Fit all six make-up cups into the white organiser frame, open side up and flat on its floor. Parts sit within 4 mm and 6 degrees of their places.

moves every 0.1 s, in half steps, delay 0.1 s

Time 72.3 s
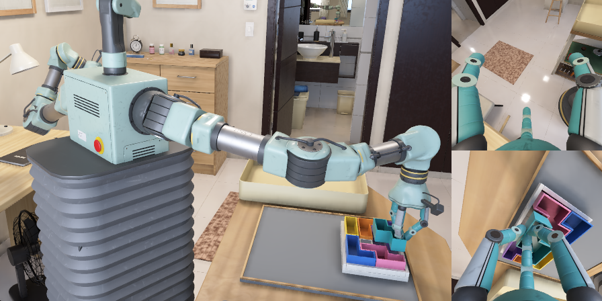C520 R612639490499600500403499522000t500490646i506504646m494504646e544585472 L390594702579556525550465421142t500582647i571459647m429459647e329616647

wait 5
R497496499
R496496501
Rt500516491i487487489m514486488
hold
hold
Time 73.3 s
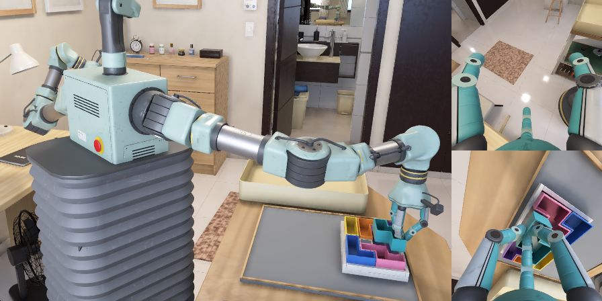C520 R612639490500600500403500522000t500490646i506503646m494504646e544585472 L390594702579556525550465421142t500582647i571459647m429459647e329616647

hold
R497498499502500499500
R499502498504500499500
R499506498
R499510498
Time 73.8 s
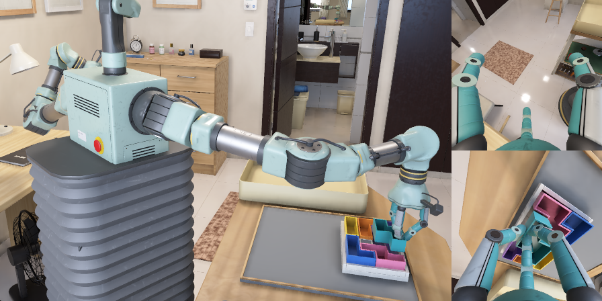C520 R612640490500600501403500522000t500490646i506503646m494504646e544585471 L390594702579556525550465421142t500582647i571459647m429459647e329616647

R498512501
R497512499
R497512499
R497512499
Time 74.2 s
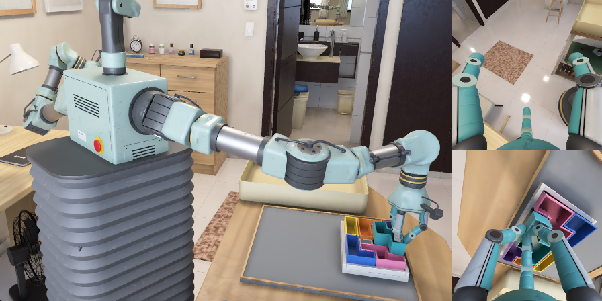C520 R612642490500600502403499522000t500490646i506503646m494504646e544586471 L390594702579556525550465421142t500582647i571459647m429459647e329616647

R497512499t500517491i488487490
R496512498500502500500
R496512498
R494512499
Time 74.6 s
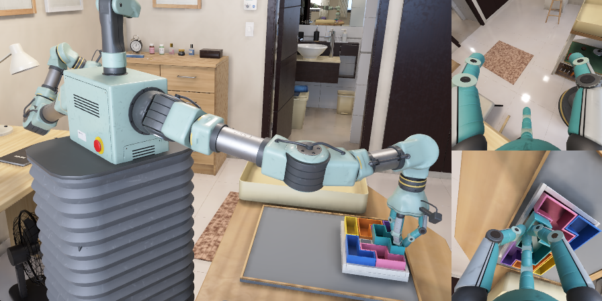C520 R612644490500600502403499523000t500490647i506503646m494503646e543587471 L390594702579556525550465421142t500582647i571459647m429459647e329616647

R496512498500502500500
R497512499
R497514499t500517490m513486489
R498514501
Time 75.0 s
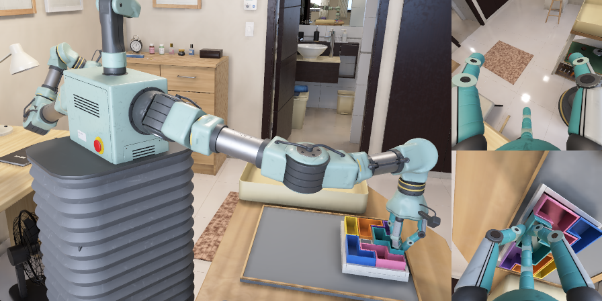C520 R611647490500600502403499524000t500490647i506503646m494503646e543588471 L390594702579556525550465421142t500582647i571459647m429459647e329616647

R498514501
R500512500500498500500
R499508498
hold
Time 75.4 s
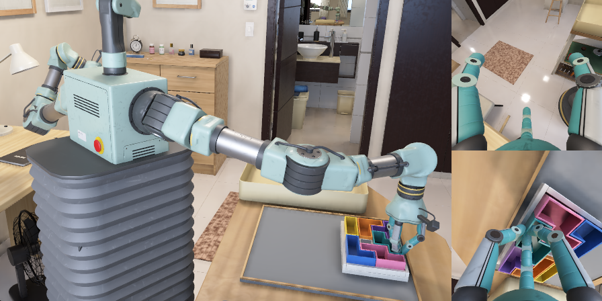C520 R612649490500600502403499523000t500490647i506503646m494503646e543589472 L390594702579556525550465421142t500582647i571459647m429459647e329616647

Ri489487491
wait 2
Rt500510495i494493495m507492494
R499498498t500501500i499499500m501499500
R499496498t500499500i501501500m499501500
R499494498t500497500i502501500m498501500
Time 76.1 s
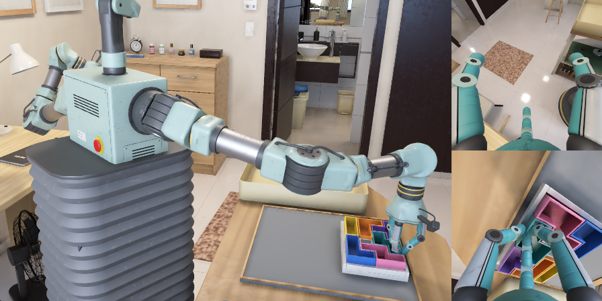C520 R611649490500600502403499523002t500489647i507505647m493505647e543589472 L390594703579556525550465421142t500582647i571459647m429459647e329616647

R497484499t500497499i503501499m497501499
R497470499t500493500i508503500m493503500
R496452501t500486500i515508500m485508500
R493438500t500480500i520511501m481511501
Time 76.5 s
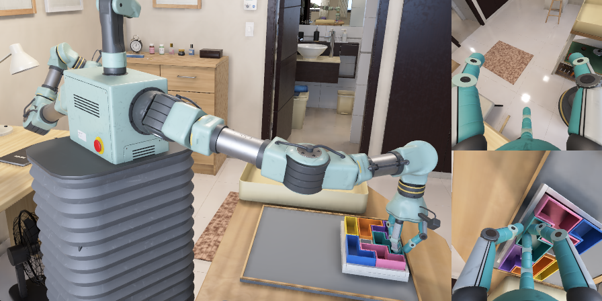C520 R611646490500600502403499523018t500480647i514508646m486508646e543587471 L390594702579556525550465421142t500582647i571459647m429459647e329616647

R479428501t500486500
R463422505
R441420508m496502500
R421420511
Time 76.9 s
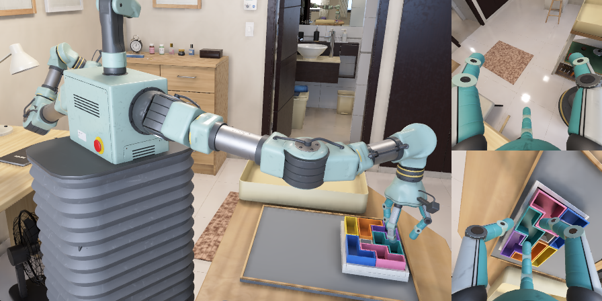C520 R607635491500600501403500523050t500466647i529516647m472516647e541582466 L390594702579556525550465421142t500582647i571459647m429459647e329616647

R411420513
R408426512
R421438511
R439454509
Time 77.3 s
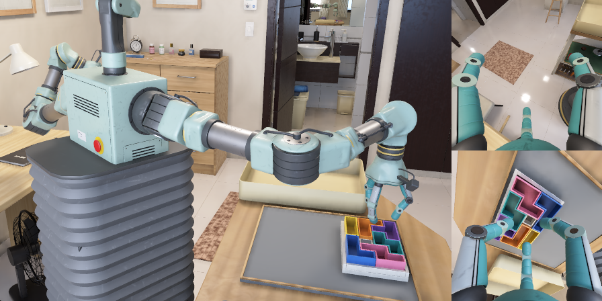C520 R595624493500600501403500523051t500466647i530517647m471517647e536577458 L390594702579556525550465421142t500582647i571459647m429459647e329616647

R463472505
hold
hold
hold
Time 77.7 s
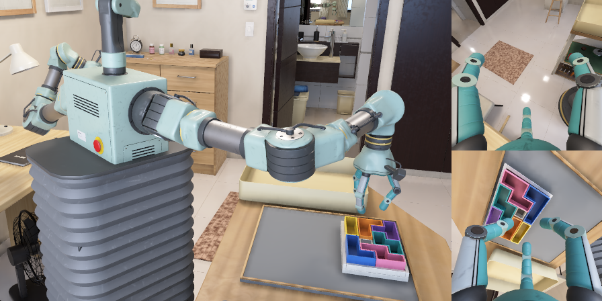C520 R589620494500600502403500523051t500466647i530517647m471517647e532574454 L390594703579556525550465421142t500582647i571459647m429459647e329616647

hold
hold
hold
hold
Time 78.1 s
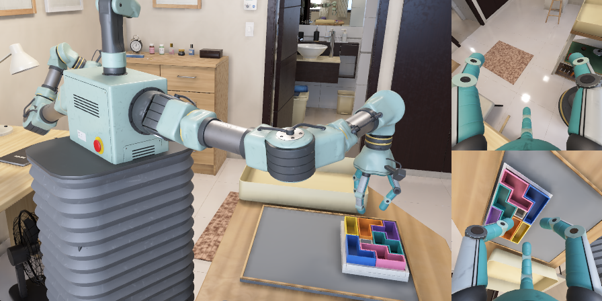C520 R589620494500600502403499523051t500466647i530517647m471517647e532574454 L390594702579556525550465421142t500582647i571459647m429459647e329616647

hold
hold
